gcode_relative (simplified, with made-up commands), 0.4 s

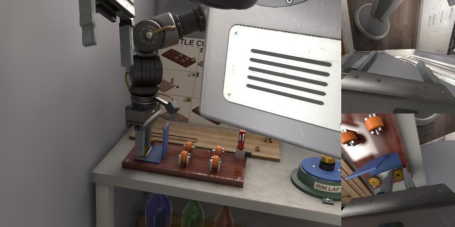R 533 -209 909, 0 0 -100, -29 96 0, 27. L 393 45 1222, -42 34 -84, -19 88 45, 110. Camera -72 497 1358, 56 -75 -35, -79 -61 5

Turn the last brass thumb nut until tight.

T1 G91 G1 X0.2 Y-0.5 Z-0.1 A0.0 B0.0 C-25.8 S21.9
